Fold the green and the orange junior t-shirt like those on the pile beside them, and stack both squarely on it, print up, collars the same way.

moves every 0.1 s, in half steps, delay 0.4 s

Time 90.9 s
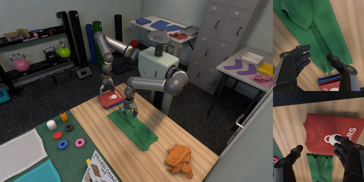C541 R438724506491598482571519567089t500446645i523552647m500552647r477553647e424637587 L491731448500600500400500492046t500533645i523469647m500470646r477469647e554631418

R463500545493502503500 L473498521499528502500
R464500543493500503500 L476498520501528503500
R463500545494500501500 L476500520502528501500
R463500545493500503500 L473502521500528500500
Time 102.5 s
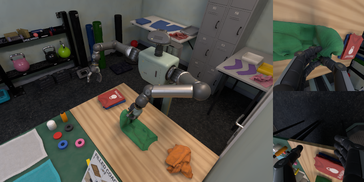C541 R403728548486591462570537561089t500446645i523552647m500552647r477553647e447677638 L498718435474593526436463568001t500508645i523501644m500490649r477502644e592633409

hold
hold
hold
L510500492504500505500
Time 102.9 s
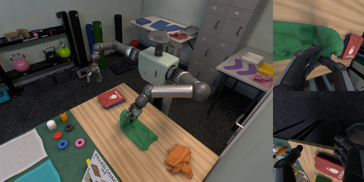C541 R402728548486591462570537561089t500446645i523552647m500552647r477553647e447677638 L498718435474593526436463568001t500508645i523501644m500490649r477502644e592633409

L520504482507500507500
L530510471510500511500
L536516464510500514500
L539518460512500515500
L538518462513500513500
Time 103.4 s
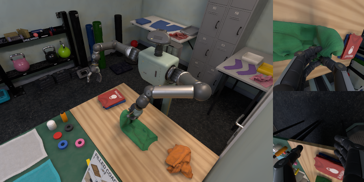C541 R402728548486591461570537561089t500446645i523552647m500552647r477553647e447677638 L500719433472592528437460567001t500508645i523501644m500490649r477502644e596636408

L534520464513500513500e555552499
L535524465513500513500e548552502
L535526465513500513500e543538506
L533526466512500512500e535538505
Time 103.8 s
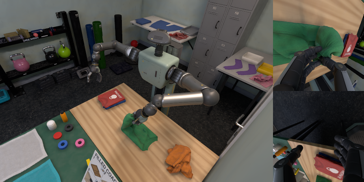C541 R403728548486591462570537561089t500446645i523552647m500552647r477553647e447677638 L507722425463585536442448563001t500508645i523501644m500490649r477502644e609645408

L530526467510500511500e528538503
L532530468508500510500
L531534470508498510500
L528534473508500510500
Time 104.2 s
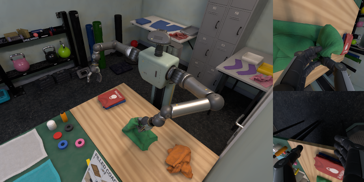C541 R403728548486591462570537561089t500446645i523552647m500552647r477553647e447677638 L514728418455577545447437557001t500508645i523501644m500490649r477502644e619655409

L525532475507500507500
L522528476506500506500
L517522484504500505500
L512516491502500504500
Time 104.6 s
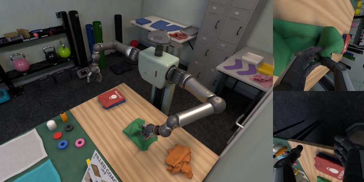C541 R403728548486591462570537561089t500446645i523552647m500552647r477553647e447677638 L520735411450571550452429552001t500508645i523501644m500490649r477502644e624661410

L506506494
hold
hold
hold
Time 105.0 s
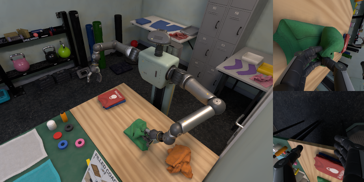C541 R403728548486591462570537561089t500446645i523552647m500552647r477553647e447677638 L524740407447567552455426550001t500508645i523501644m500490649r477502644e624663410

hold
hold
L501498503
L500498504502500501500
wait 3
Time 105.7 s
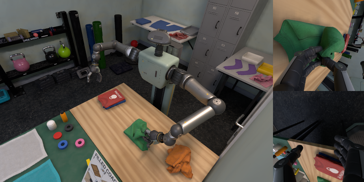C541 R403728548486591462570537561089t500446645i523552647m500552647r477553647e447677638 L524741407447567552455426550001t500508645i523501644m500490649r477502644e624663410

Lt500490495i500499500m500512495r500499500
Lt500502498i500488502m500500498r500488502
Lt500518501i500474503m500485499r500478503
Lt500526500i500471502m500478498r500474502
Lt500524501i500478501m500479499
Lt500514500i500487500r500483500
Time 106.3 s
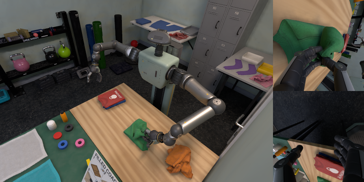C541 R403728548486591462570537561089t500446645i523552647m500552647r477553647e447677638 L523740407447566553455425549001t500508645i523500644m500490649r477501644e624663410

Lm500495500
hold
hold
hold
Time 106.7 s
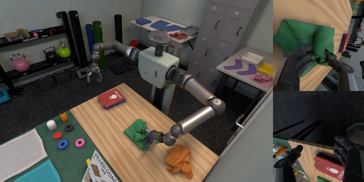C541 R403728548486591462570537561089t500446645i523552647m500552647r477553647e447677638 L524741407447566553455425549043t500531645i523471647m500470647r477476646e624663410

hold
hold
L502498501498500499500
L503498499497500498500
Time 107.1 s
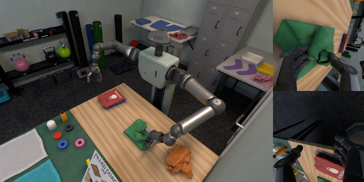C541 R403728548486591462570537561089t500446645i523552647m500552647r477553647e447677638 L524741407447566553455425549049t500534645i523467647m500467647r477467647e624663410

L503498499494500494500
L503498499491500492500
L504498498488500488500
L506498494488500488500
L508498495488500488500
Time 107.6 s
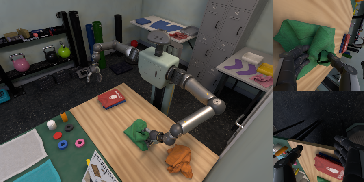C541 R403728548486591462570537561089t500446645i523552647m500552647r477553647e447677638 L524741407448569551454427551049t500534645i523467647m500467647r477467647e624663410

L509498494488500488500
L509498494488500488500e493498496
L510498492488500488500
L510498492488500488500
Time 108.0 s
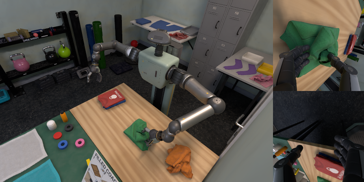C541 R403728548486591462570537561089t500446645i523552647m500552647r477553647e447677638 L525741406455577545448436557049t500534645i523467647m500467647r477467647e623660409

L511498490488500488500
L511498490488500488500
L515498488488500488500
L516498486490500489500
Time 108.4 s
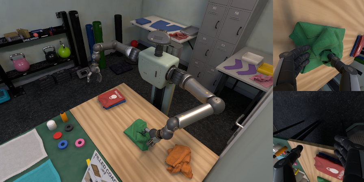C541 R403728548486591462570537561089t500446645i523552647m500552647r477553647e447677638 L527741403462584537442447562049t500534645i523467647m500467647r477467647e621659409

L517498484489500491500
L518498483487500490500
L520500482488500488500
L522498480488500488500
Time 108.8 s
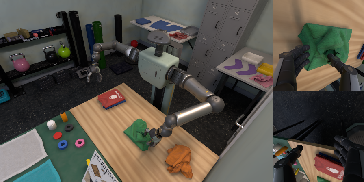C541 R403728548486591462570537561089t500446645i523552647m500552647r477553647e447677637 L530740400469590530438457566049t500534645i523467647m500467647r477467647e619657408

L525492475488500488500
L526488474488500488500
L521482478488500488500
L514476485492500490500e484474499
